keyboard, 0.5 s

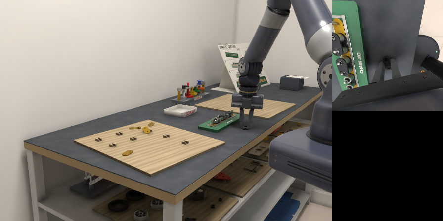R 303 369 1203, 0 100 1, 95 0 -30, 19. Base. Camera 381, 0 25 97, 100 -1 0

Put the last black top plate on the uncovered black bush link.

> a6 r36 w1 e2 x19
